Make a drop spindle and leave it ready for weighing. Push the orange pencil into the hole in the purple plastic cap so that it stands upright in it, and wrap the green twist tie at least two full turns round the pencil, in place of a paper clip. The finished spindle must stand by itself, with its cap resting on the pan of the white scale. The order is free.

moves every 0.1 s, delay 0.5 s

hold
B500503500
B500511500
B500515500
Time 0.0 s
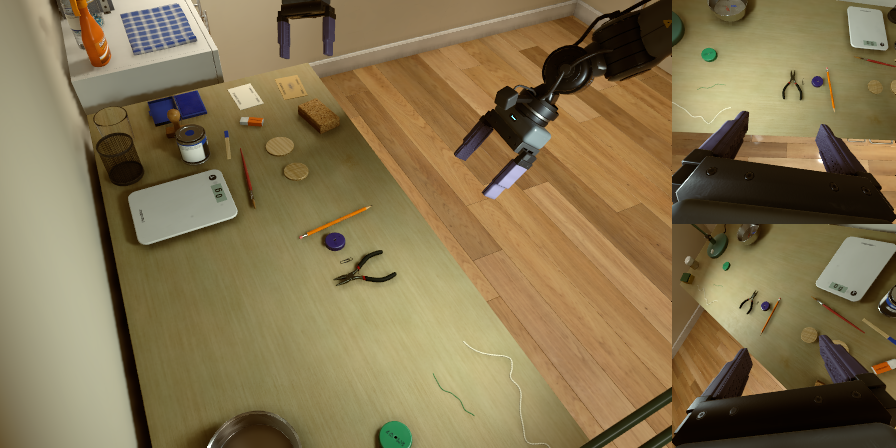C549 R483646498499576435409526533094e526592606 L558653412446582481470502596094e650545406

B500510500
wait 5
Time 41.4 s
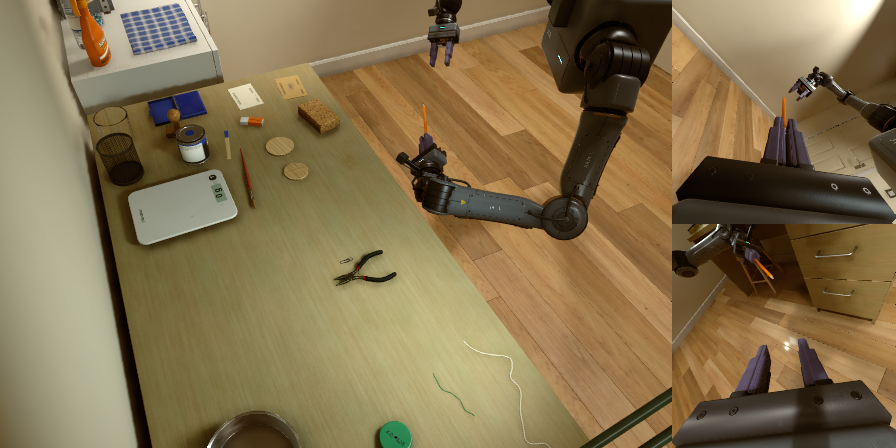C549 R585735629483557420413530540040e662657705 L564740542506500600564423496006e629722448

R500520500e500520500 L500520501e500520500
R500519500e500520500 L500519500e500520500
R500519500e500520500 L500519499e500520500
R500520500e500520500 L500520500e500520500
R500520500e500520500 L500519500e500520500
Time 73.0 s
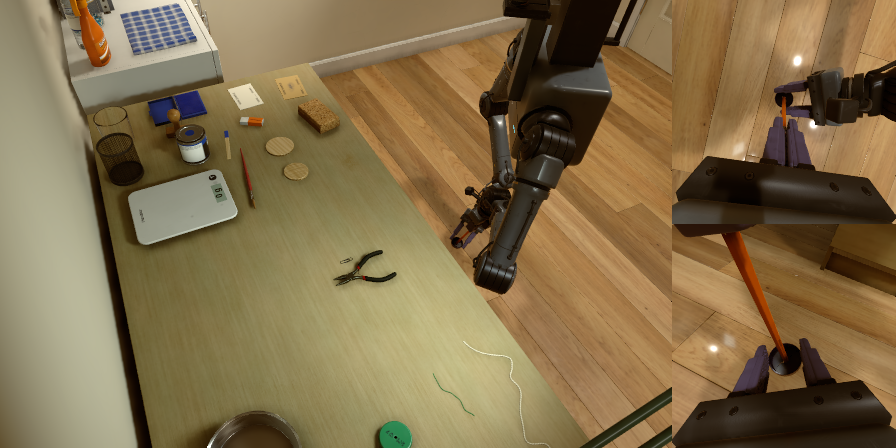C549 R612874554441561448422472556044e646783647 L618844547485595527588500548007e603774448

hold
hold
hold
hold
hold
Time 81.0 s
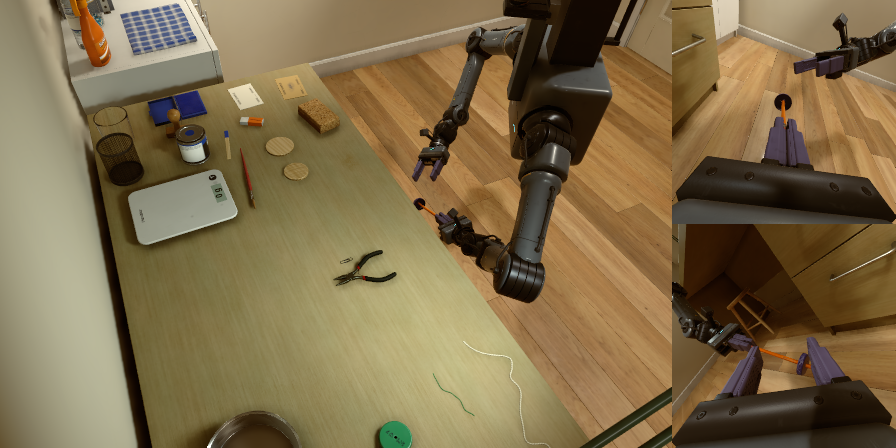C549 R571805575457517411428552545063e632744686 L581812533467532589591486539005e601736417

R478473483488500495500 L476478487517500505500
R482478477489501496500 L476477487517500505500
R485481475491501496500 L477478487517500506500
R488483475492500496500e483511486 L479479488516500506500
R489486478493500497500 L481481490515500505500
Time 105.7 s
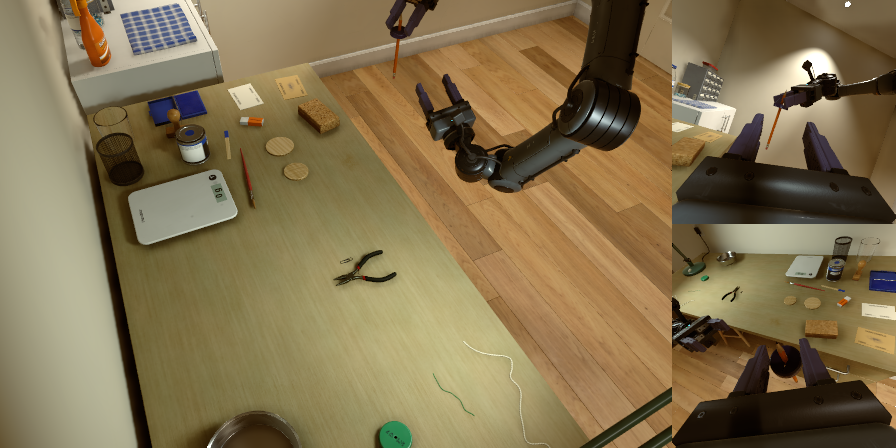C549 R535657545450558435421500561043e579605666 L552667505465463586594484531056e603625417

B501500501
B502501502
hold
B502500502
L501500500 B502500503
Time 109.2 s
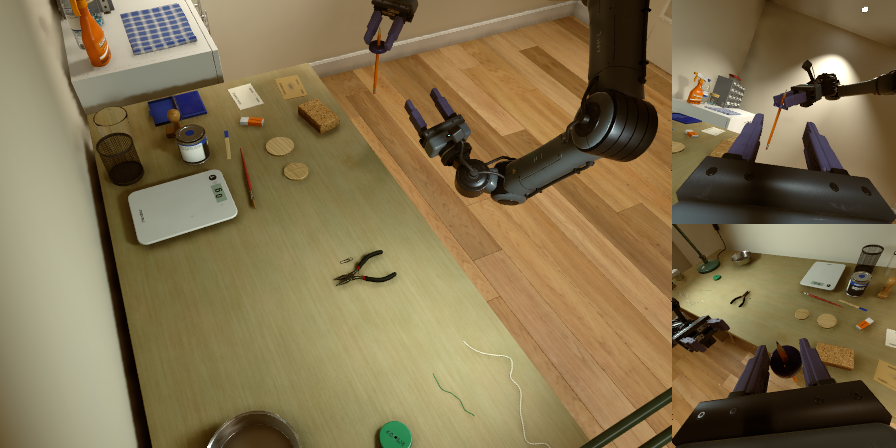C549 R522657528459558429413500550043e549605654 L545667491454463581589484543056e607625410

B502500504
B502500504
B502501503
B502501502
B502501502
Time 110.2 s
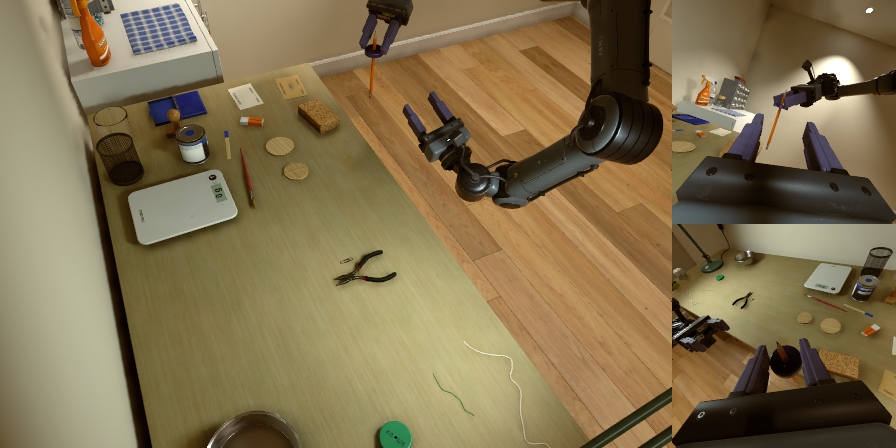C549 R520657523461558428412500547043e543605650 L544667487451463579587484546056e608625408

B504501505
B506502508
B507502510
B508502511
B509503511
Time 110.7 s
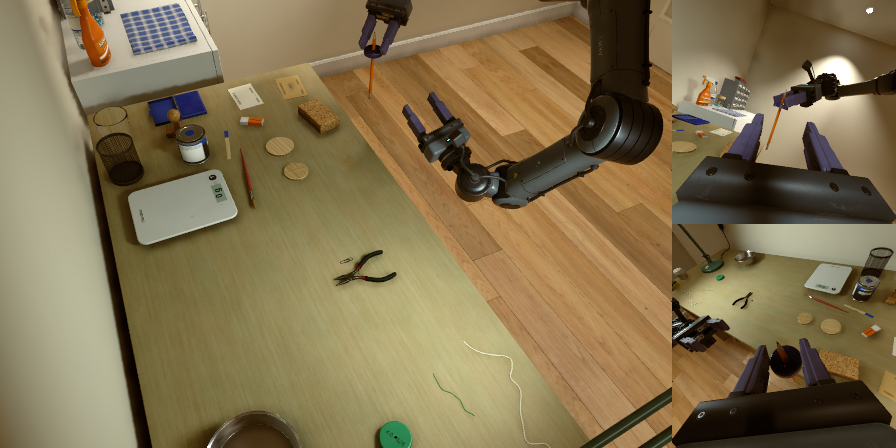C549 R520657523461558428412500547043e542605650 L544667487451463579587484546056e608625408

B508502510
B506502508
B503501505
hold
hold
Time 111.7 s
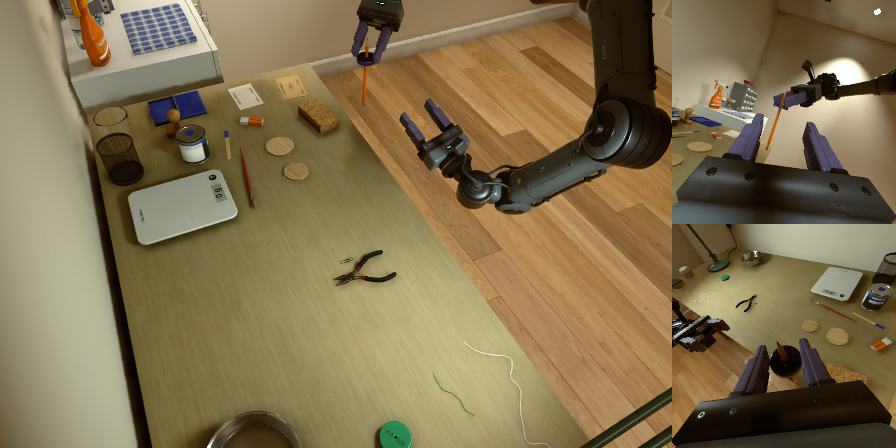C549 R515657515465558426409500542043e531605643 L541667480447463576585484551056e610625406

B502500503
B503501503
B503501504
B503501504
B503501504
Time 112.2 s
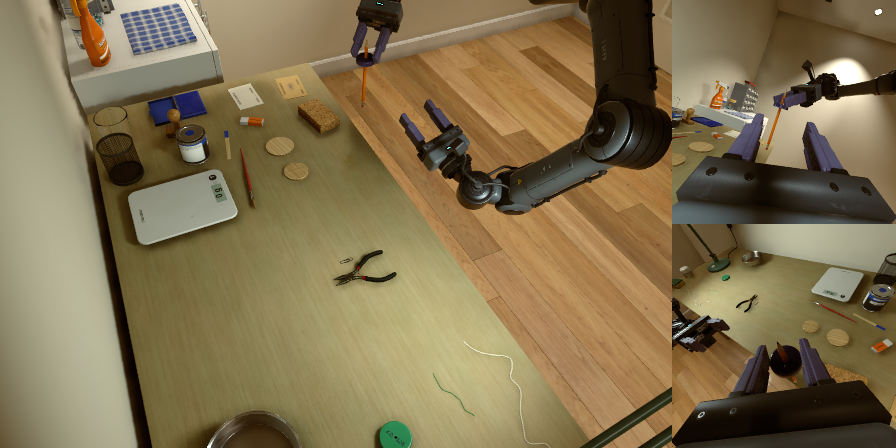C549 R515657514466557426409500541043e530605642 L541667479446463576584484552056e610625405

B504501505
B504501506
B504501506
B504501505
B504501506
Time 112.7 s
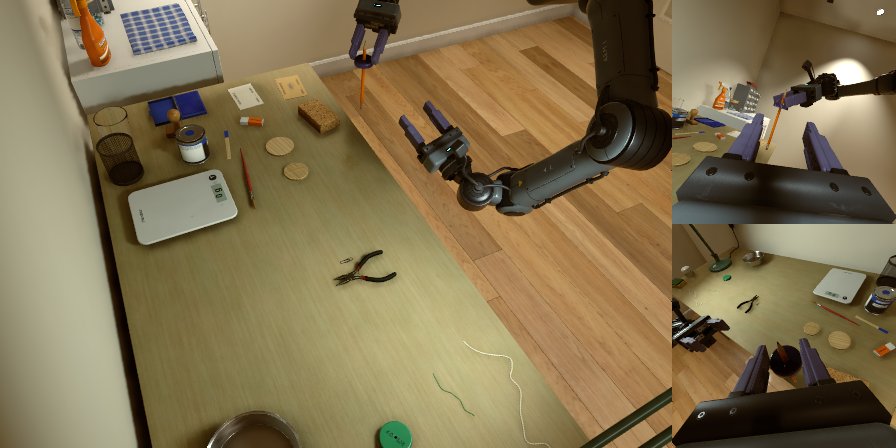C549 R514657512467558425408500540043e527605640 L540667478445463575583484553056e611625405

B505502506
B505502506
B505501507
B505501507
B505502507
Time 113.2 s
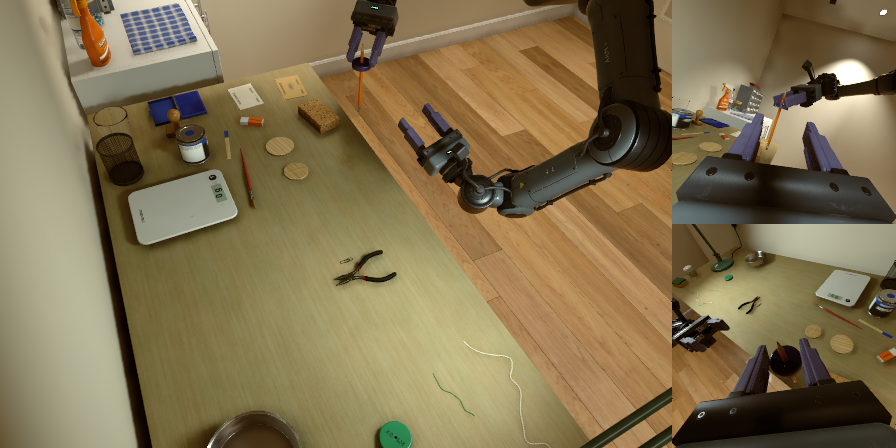C549 R512657509469558424408500538043e522605637 L540667475444463574582484555056e612625404

B505502507
B505501507
B505501506
B505501506
B505502507
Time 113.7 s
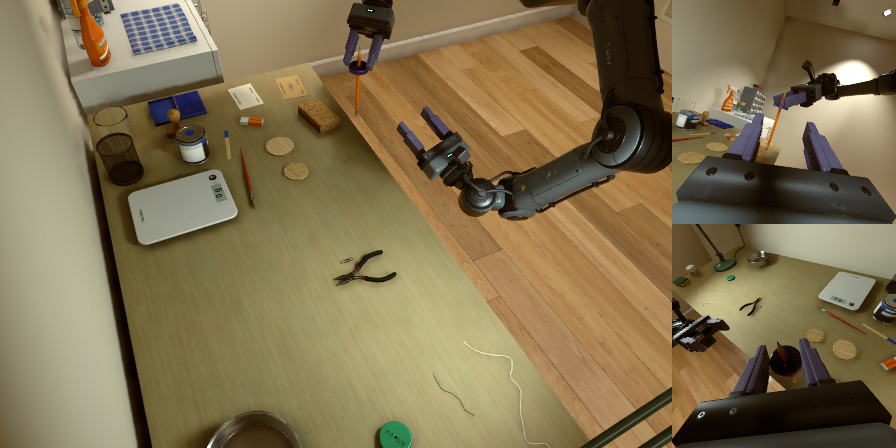C549 R510657504471558424406500535043e517605633 L539667472441463572581484557056e612625402

B505502507
B505501507
B505501506
B504501506
B504501506
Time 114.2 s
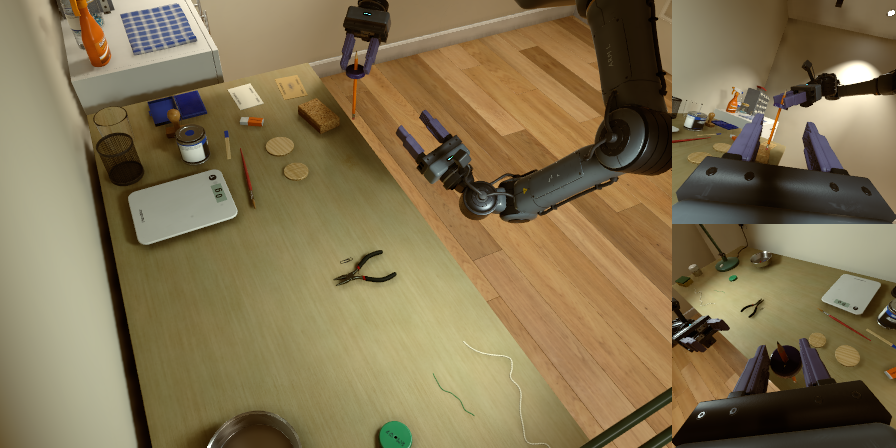C549 R508657501473558423406500533043e512605630 L538667469440463571579484559056e613625401

B504502506
B504502505
B504501505
B504501505
B504501505
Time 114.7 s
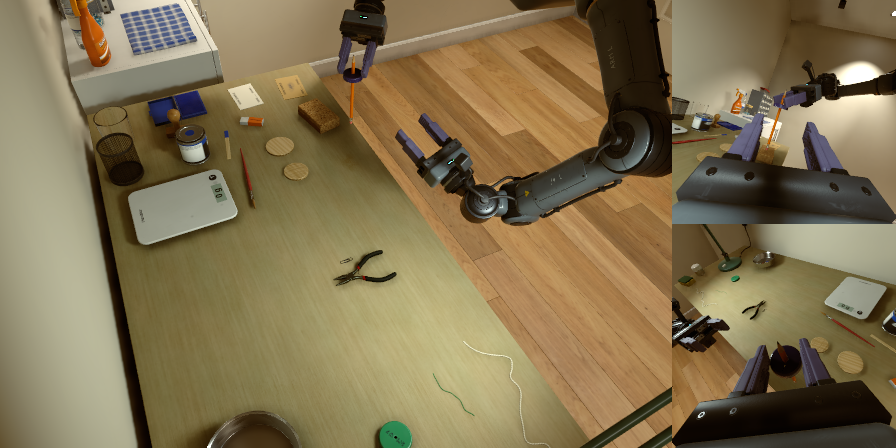C549 R507657497475558422405500531043e507605626 L537667466438463569578484561056e615625400

B503501504
B502500504
B502500503
B502501503
B502501502
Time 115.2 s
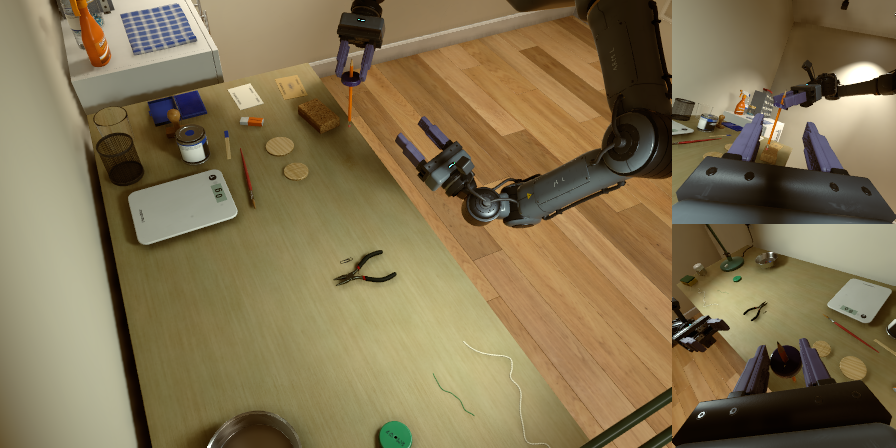C549 R506657494476558422404500529043e504605623 L537667463437463568576484562056e615625399

B502500502
hold
B501500501
hold
B500501501
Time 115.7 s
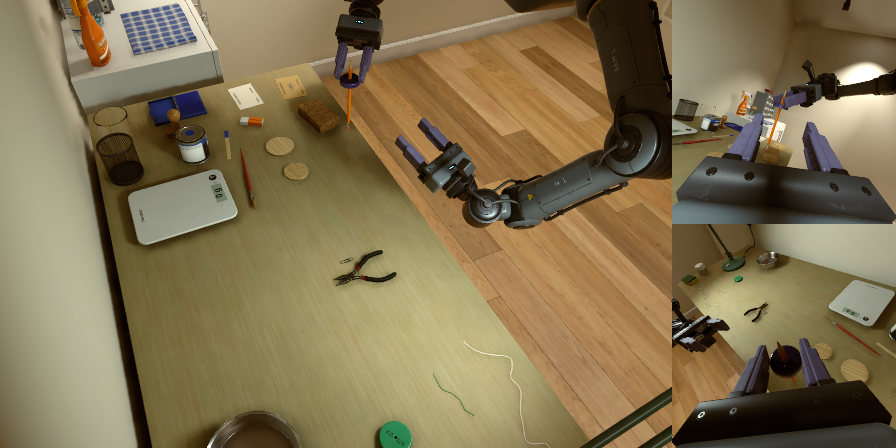C549 R505657492477557421404500528043e502605621 L536667462436463567576484563056e616625398

B502501503
B504501506
B506502508
B508502510
B509502511
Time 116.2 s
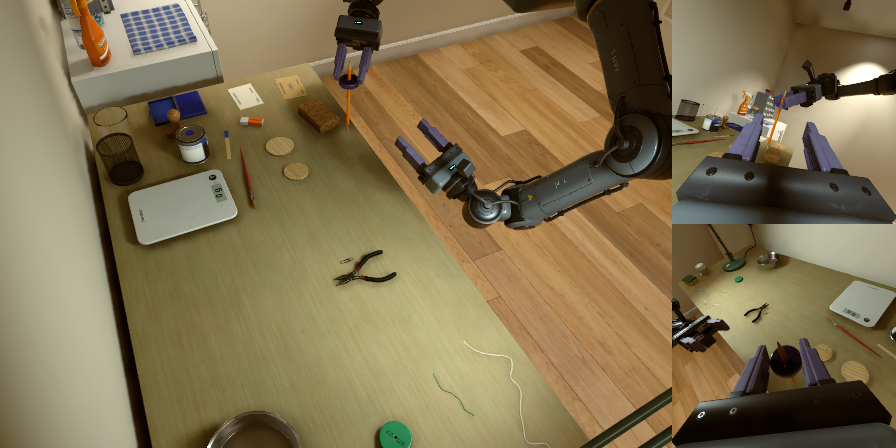C549 R505657491478558421404500527043e501605620 L536667461436463567575484564056e616625398

B508502511
B507502509
B505502507
hold
hold
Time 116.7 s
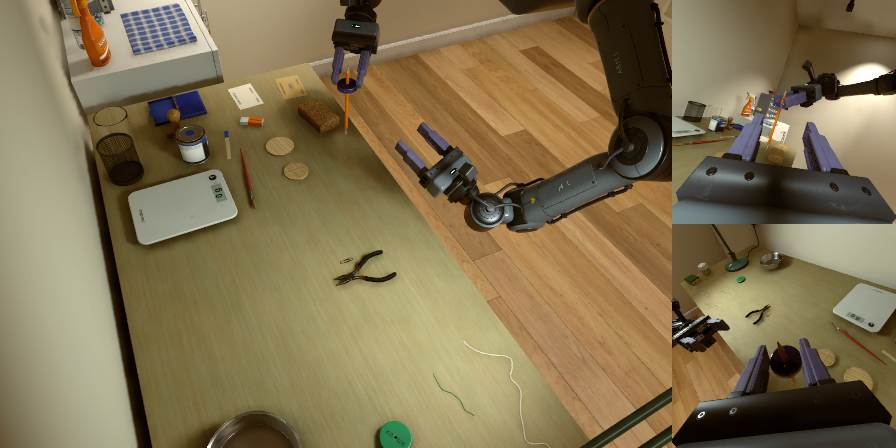C549 R503657487480558421403500524043e495605615 L536667457433463565573484566056e617625397

B500500500
B501500501
B502500502
B502501503
B502501503
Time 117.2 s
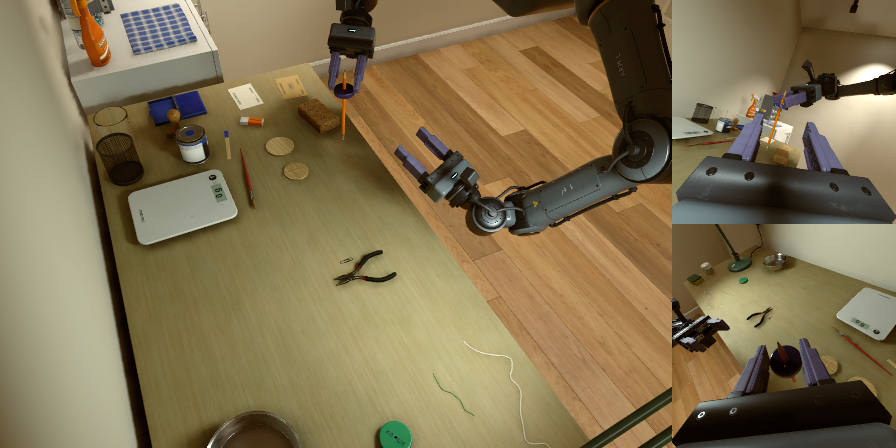C549 R503657483482558420402500522043e491605611 L535667455432463563572484568056e618625396

B503501504
B503501504
B503501505
B504501505
B504501506
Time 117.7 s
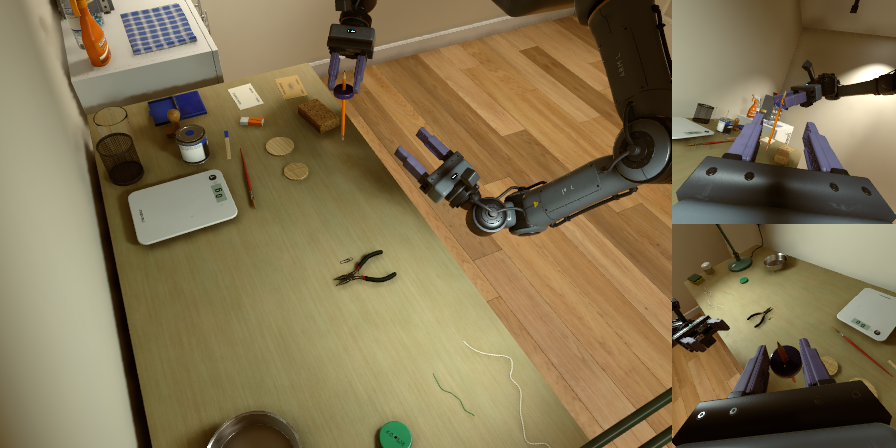C549 R502657482482558420402500521043e490605610 L535667454432463563571484568056e619625396

B504501506
B505501506
B505501506
B505501506
B505502507
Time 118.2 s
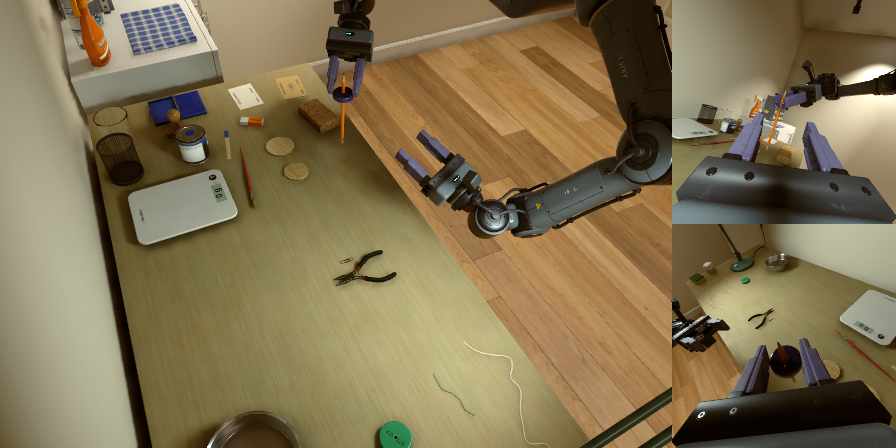C549 R502657479484558420402500519043e487605607 L535667451430463562570484570056e620625395

B505502507
B505501507
B505501507
B505502506
B505502506
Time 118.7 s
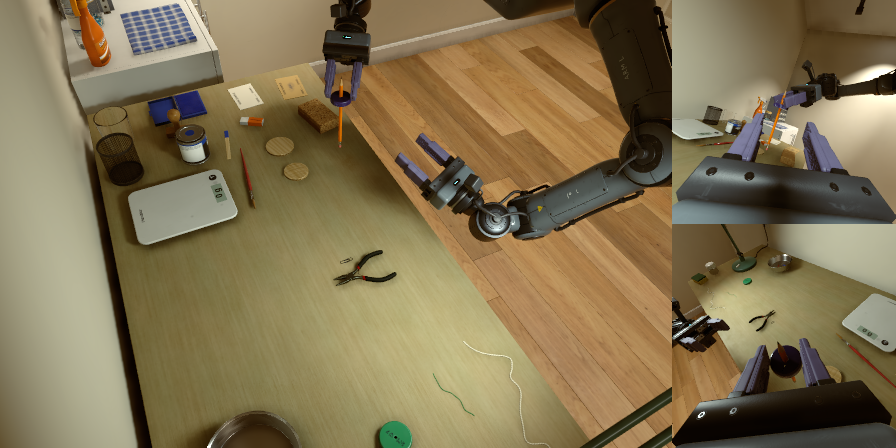C549 R501657475486558419401500517043e483605603 L535667448429463560568484571056e621625394

B504501506
B504501506
B504501506
B504501505
B504501505
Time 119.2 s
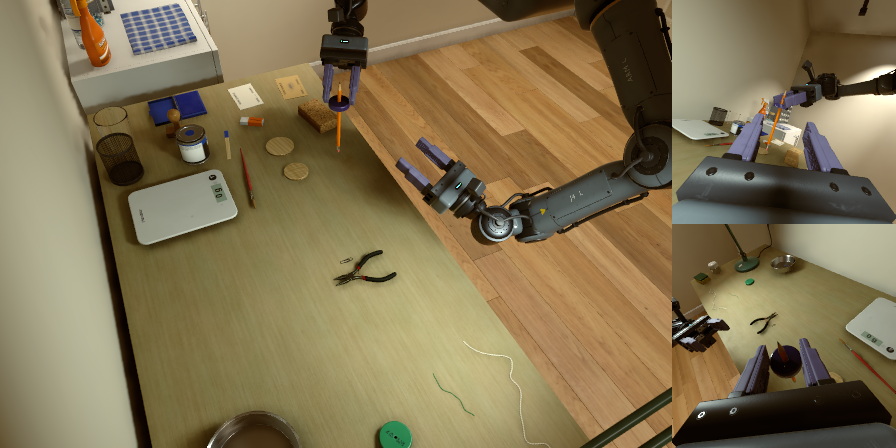C549 R500657471488557419401500514043e479605598 L535667445427463558566484573056e622625393

B503501505
B503501504
B503501503
B502501503
B501500502
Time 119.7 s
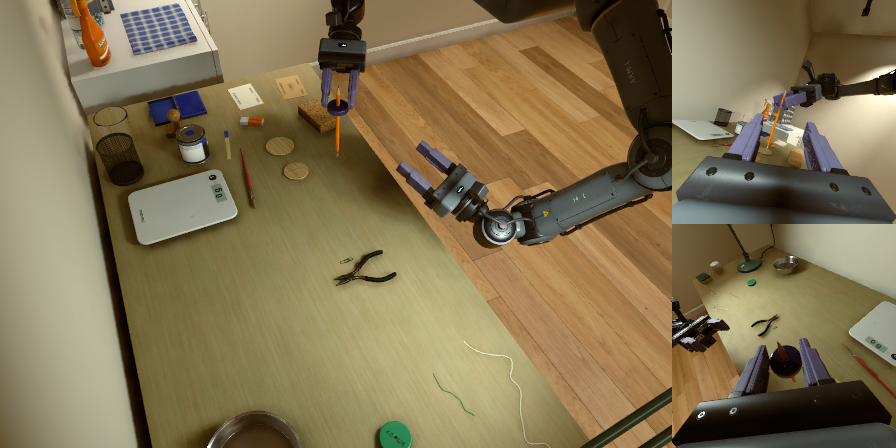C549 R499657468490558419401500512043e475605594 L535667442426463556565484574056e623625392

B501500501
hold
B501500501
hold
hold
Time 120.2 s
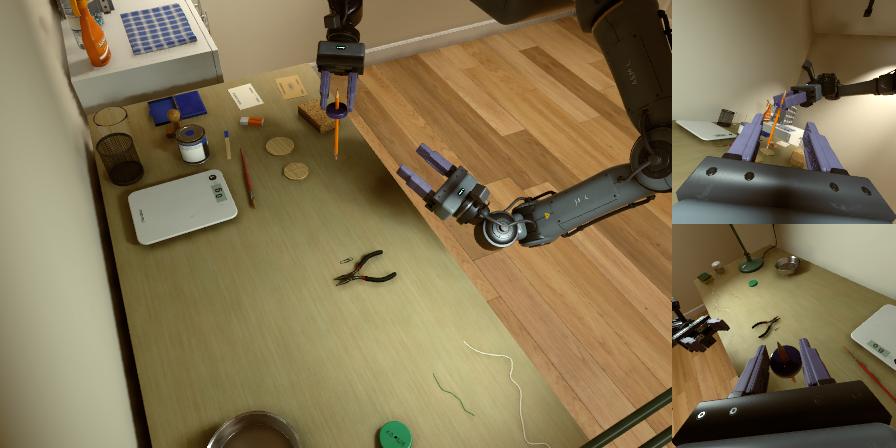C549 R499657465491558419401500511043e473605592 L535667441425463555564484575056e624625392

hold
R500505484 L503498491494501495490
R499511467499500500500 L505496481488502490500
R500512458 L506494474486503488500
R500512461499500499500 L506495476486503488500
R499512465 L506495479486503488500
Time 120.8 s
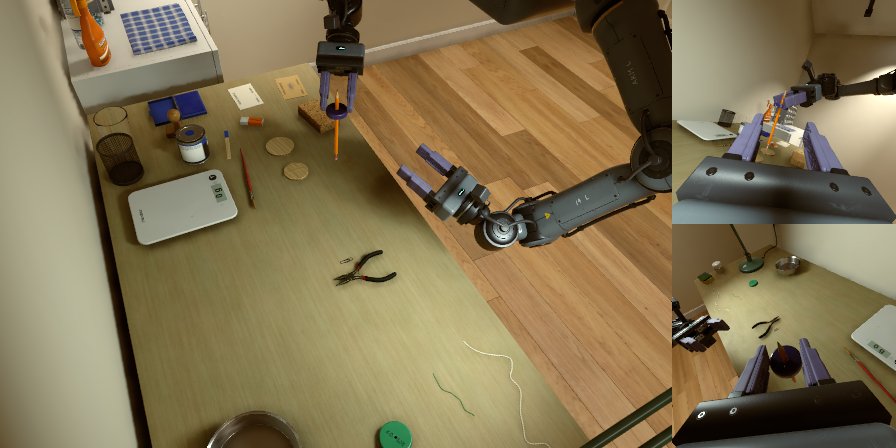C549 R499657465491558419401500511043e473605591 L534667441425463555564484575056e624625392

R499512464499500500500 L507496477486503488500
R499512462 L507498475486503488500
R499513463499501500500 L506501474487502488500
R499513465 L504505474487502487500
R499514468499500499500 L504510472486503487500
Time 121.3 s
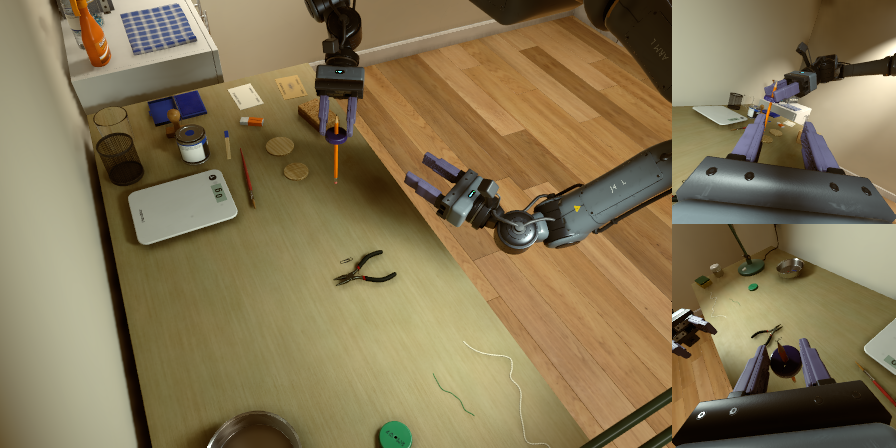C549 R498663447492557418401501511043e474611572 L537665430423490564564489576046e632600386

R499515478 L503515470486503488500
R499518490 L502518469486503488500
R500518499 L502520469486503488500
R500516500 L503520468486503488500
R500523500 L503520468487502488500
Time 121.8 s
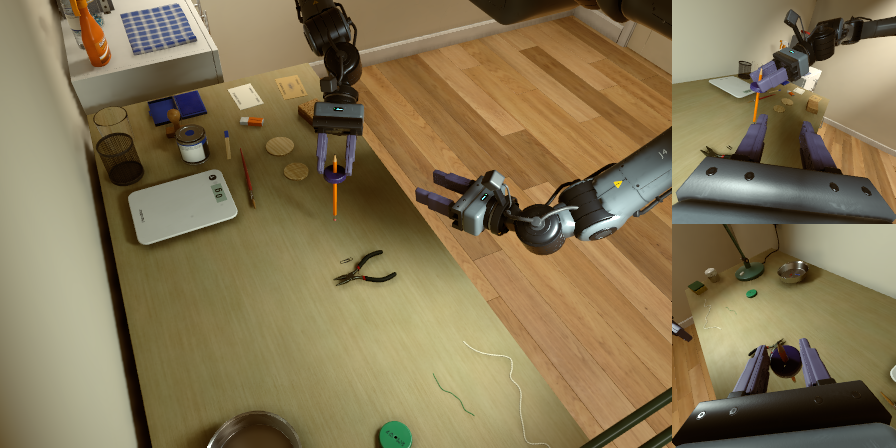C549 R498670427491555417401501511043e479617554 L540666416428525565566493575046e640584388

R500531501 L503520467487502487500
R500535501 L503520467486503487500
R500536501 L503520467486503488500
R501535501 L504520467486503488500
R500535501 L504519467486503487500
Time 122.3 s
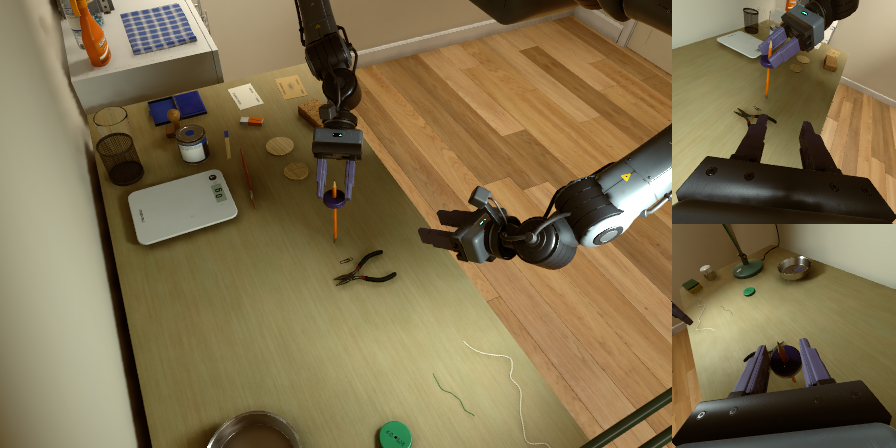C549 R497679422492555417401502511043e482622551 L541676398441556558569498572046e637585387

R500534501 L504519466486502487500
R500530500 L504520465486502488500
R500522501 L504521464486503488500
R500512500 L504521462486503487500
R499505500 L505521461486503487500
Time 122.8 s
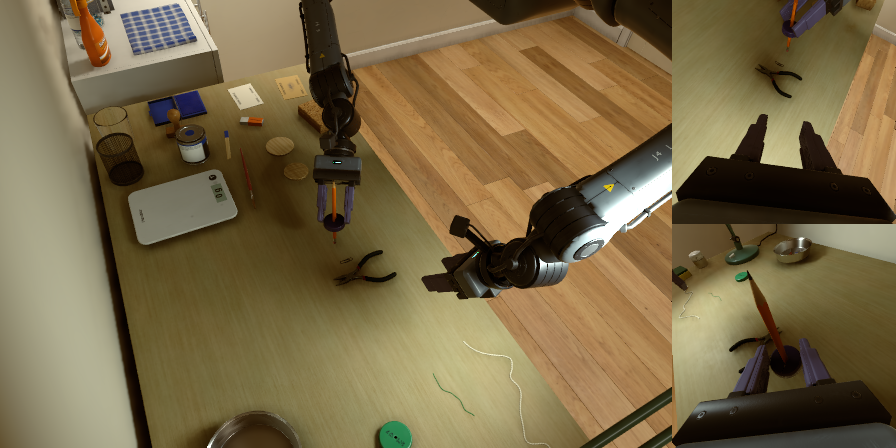C549 R497698422492555417401502511043e488631549 L543687379460581542572500569046e628595384

R500502500 L506521461486502488500
L505520464487502489500e471506500
L504518468488502491500e472496498
L503512474490502493500e475493497
L503506485e487496499
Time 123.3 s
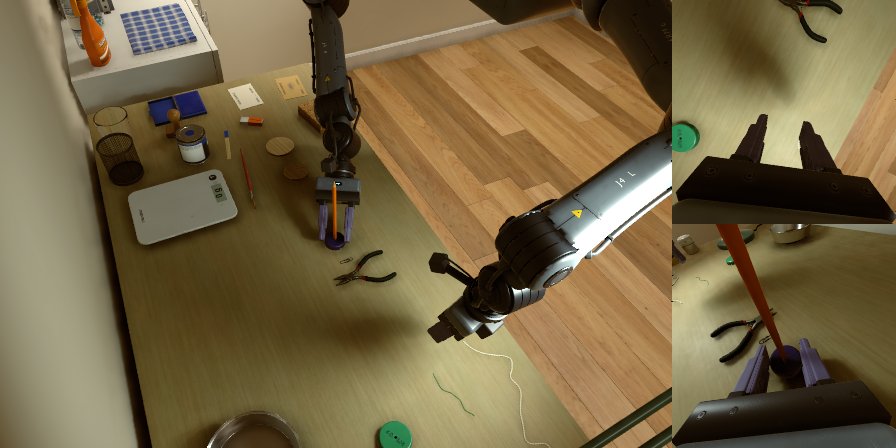C549 R497710422492555417401502511043e493636547 L546698359482596520576500565046e613606383

L501503494498500499500
hold
hold
hold
R500502500500500500517
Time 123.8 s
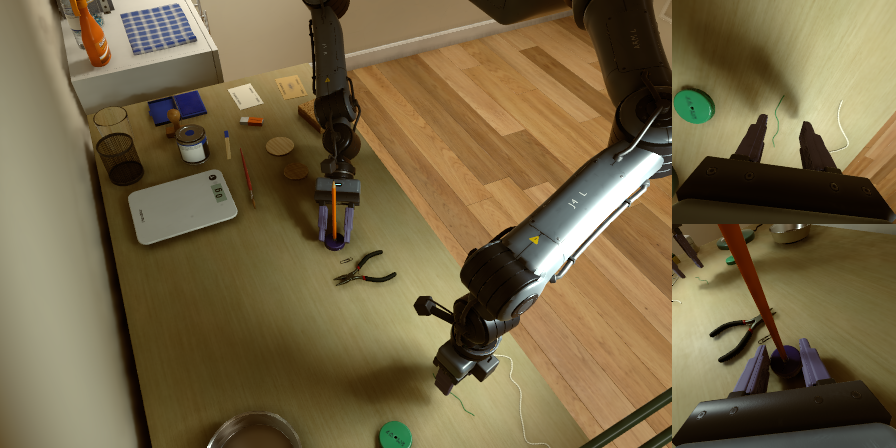C549 R497710422492555417401502511043e493636547 L548707342499600501579500562046e600605383

hold
hold
hold
R500498500
R500490501
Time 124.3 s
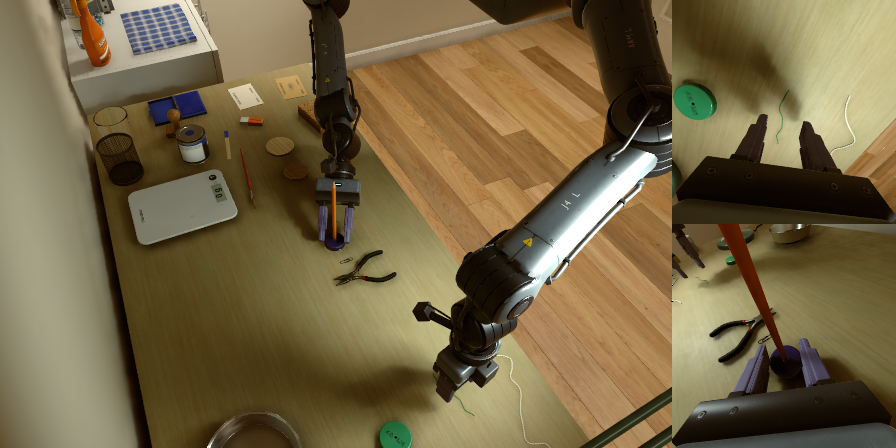C549 R497710422492554416401502511043e493636547 L548707342500600500579500562046e600606383

R500480502499500500478e489488505
R499474501494499501500
R499474500490499501500
R501477500487498501500
R501478499485498501500
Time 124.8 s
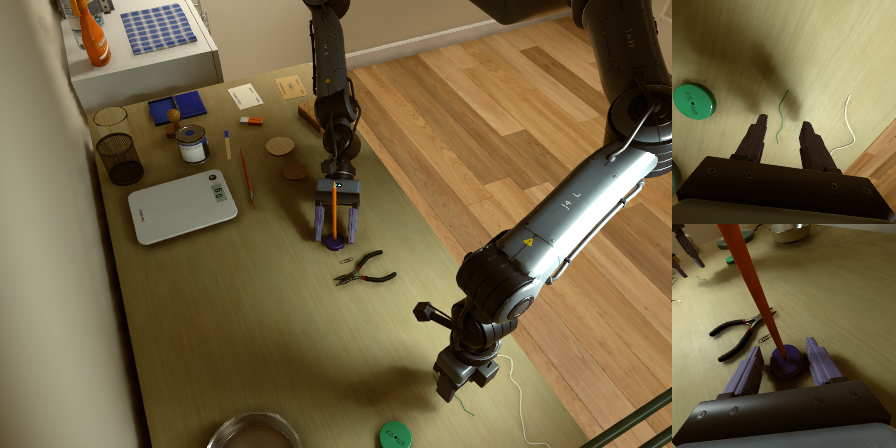C549 R497709423492555417401502511060e492635547 L548707341500600500579500562046e600606383

R501480500484498501500
R500479500484498502500
R500480500484498502500
R500480500485498501500 L500501499500499500476
R500481500485498501500 L502508496499497499500
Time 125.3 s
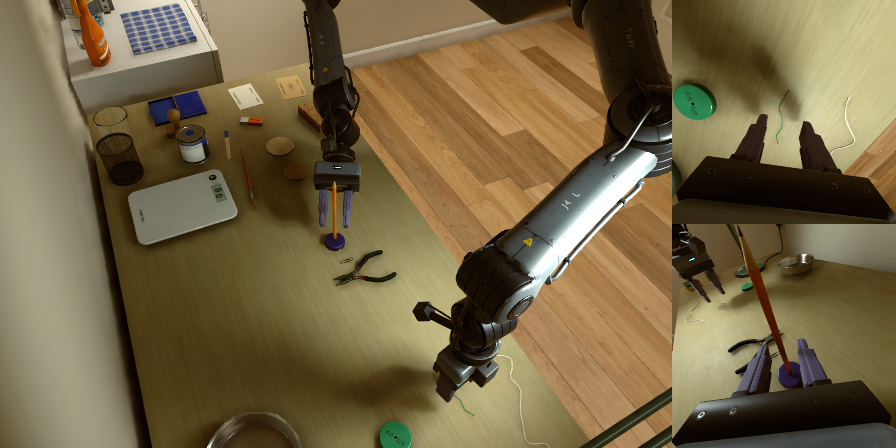C549 R497696423493538408400502508038e489634553 L548707342500600500579500562046e600606383

R500483500486498502500 L503516494499495499500
R500488501491499501500 L502516495500495500500
R500494500496500500500 L501512497
R500498500498500500500 L501507499
R500500500
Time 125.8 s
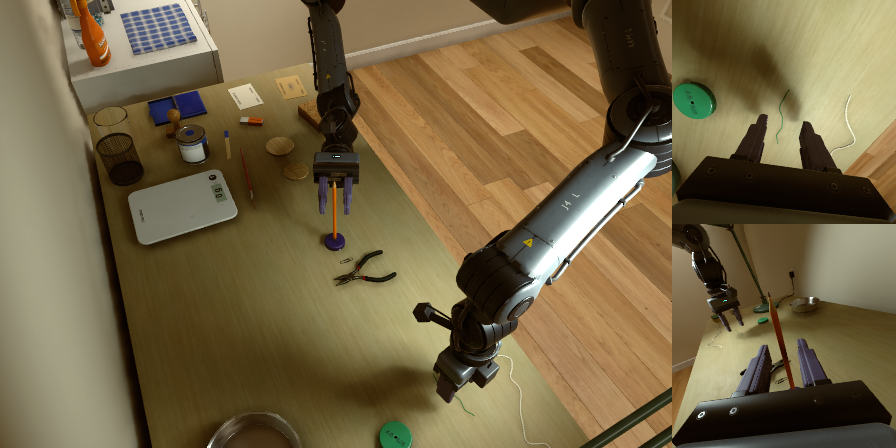C549 R497683423497506400400501503038e491639556 L549710340500600500576500564044e599606383

R500500500
L500500499500500500478
hold
hold
hold
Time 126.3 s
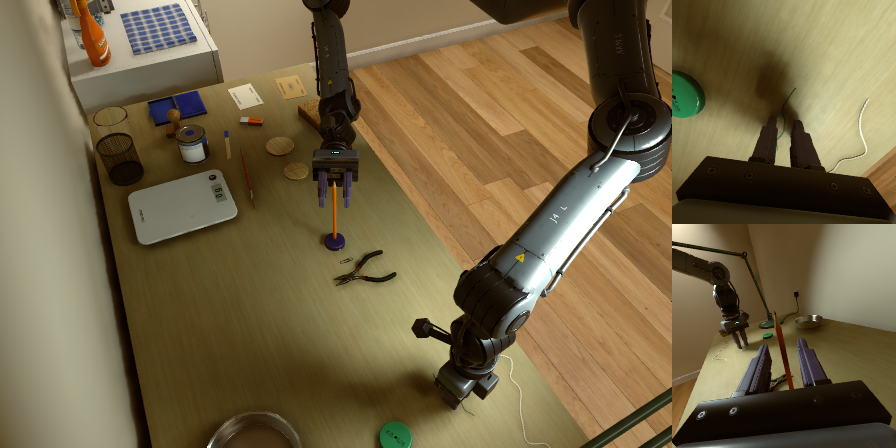C549 R497681423497500400400500503038e493641556 L550714339500600500574500567022e596609384

hold
hold
hold
hold
L499484501
L498469503
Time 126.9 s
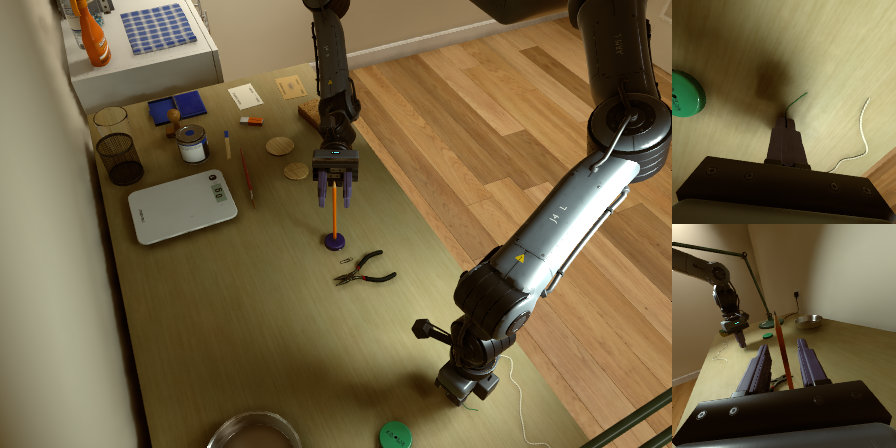C549 R497681423497500400400500503038e493641556 L550714339500600500574500567000e596609384

L491465509498500500500
L483469518497501500500
L475474527496501500500
L470478531496501500500
L469480533496501499500
L468480534495501499500e486494500
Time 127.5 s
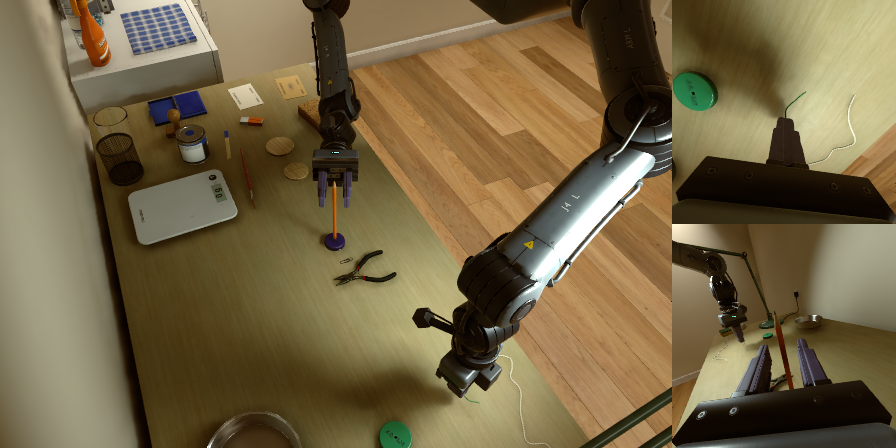C549 R498681423497500400400500503038e493641556 L548703341500600498574501567000e601604382

L468480534495501500500e481487499
L469481534495501500500e477484500
L469480533495501500500e471483502
L468480534495501500500e467481504
L468481534495501500500e464477506
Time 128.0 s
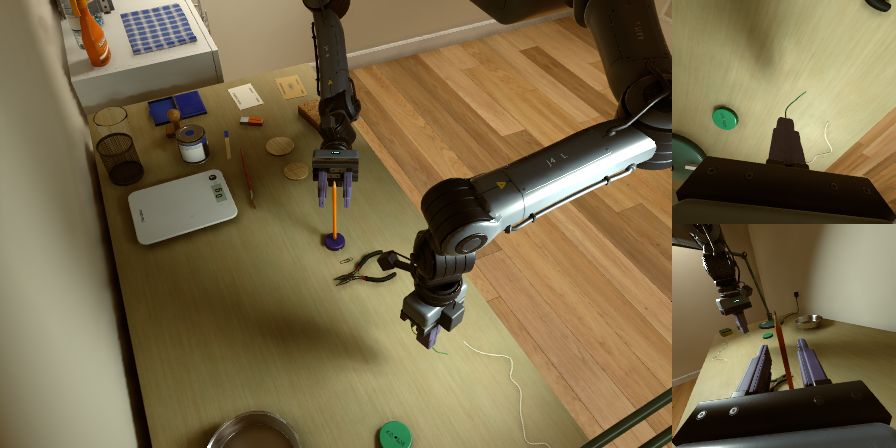C549 R497681423497500400400500503038e493641556 L532691358500599489576507565000e599600382

Re499501500 L469481534495501500500e462474509
L469480533495502500500e461472513
L470480533495502500500e458470518
L474483535496501499500e461467521
L479486537496501499500e463469524
